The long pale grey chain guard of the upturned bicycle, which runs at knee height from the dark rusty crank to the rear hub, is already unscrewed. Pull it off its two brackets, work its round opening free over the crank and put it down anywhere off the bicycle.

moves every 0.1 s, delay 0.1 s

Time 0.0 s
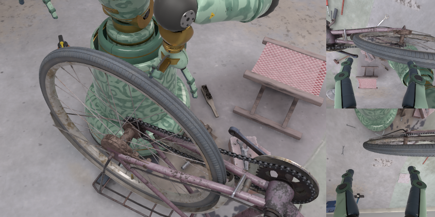C552 R432602402500600500585500447083t500451596i500549597e383569440 L505614356500600500415500552083t500550596i500451597e549591397

R500499501 L500499501
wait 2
L499498501499501500500
L498498501499502500500
L497498501499503501500
L497498500500504501500
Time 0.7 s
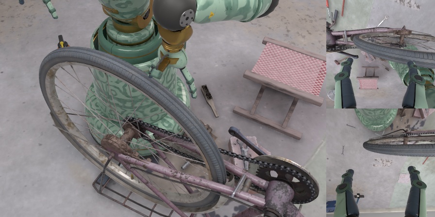C552 R432602402500600500585500447083t500451596i500549597e383569440 L504614356500600499416500554083t500550596i500451597e549591397

L497498500500505501500
L496498500499506501500e498501496
L495498500498506501500e498502496
L495498500499507502500e498501496
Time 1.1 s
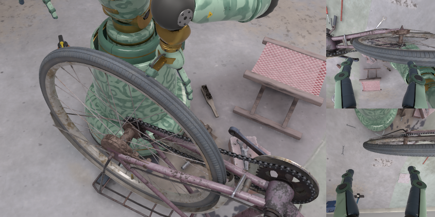C552 R432602402500600500585500447083t500450596i500549597e383569440 L503614356498600499421499561083t500550596i500451597e548591396

L495498499499508502500e498500496
L494498499498509502500e498501496
L493498499498509502500e497502495
Re500502498 L493498499498509503500e496504495
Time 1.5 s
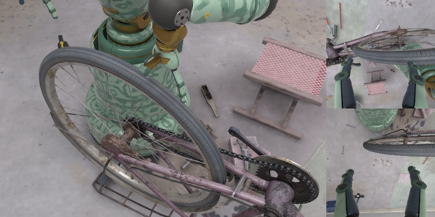C552 R432602402500600500585500447083t500450596i500549597e383569440 L500613355495600497429498570083t500550596i500451597e548592395

L493498499498510503500e498503496
Re499501499 L493499500499511503500e497504496
L493499500498511504500e497505496
Re499502499 L493500499498511504500e497506496
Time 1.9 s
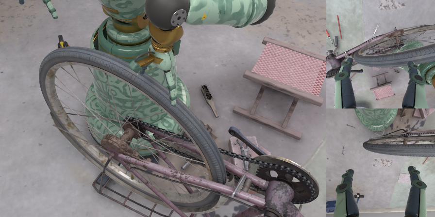C552 R432602402500600500585500447083t500450596i500549597e383569439 L497613354489599496441497581083t500550596i500451597e547593394

L493499499498511505500e497506497
Re500498501 L494500499498511505500e497508498
L496500499497511505500e497509498
Re501501499 L497500499497511505500e498509498
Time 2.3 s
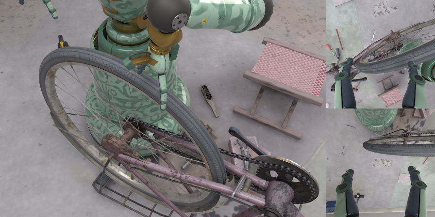C552 R432602402500600500585500447083t500450596i500549597e383569440 L494613353481598496456496590083t500550596i500451597e546596393

Re500502498 L497500499497511505500e499510499
L499501499497510506500e499509500
L501501500497509506500e501510502
L503501500496509505500e501511502
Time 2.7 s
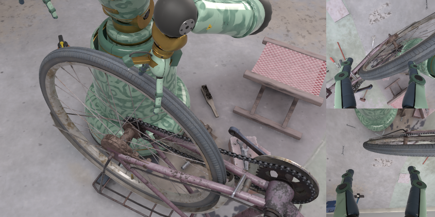C552 R432602402500600500585500447083t500450596i500549597e383569440 L493614352472596495471496596083t500550596i500451597e546600394

L505500499495509505500e501513503
L507500499495508505500e502511504
L508501499495507505500e503510505
L510501499495506504500
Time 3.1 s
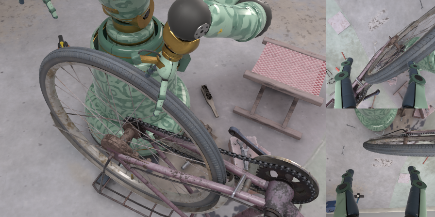C552 R432602402500600500585500447083t500450596i500549597e383569440 L495614351464593493484501599083t500550596i500451597e548604396

L513500500495505503500e505508508
L514499501494505503500e506505509
L515498501493505502500e507503510
L516497500493505502500e507501510
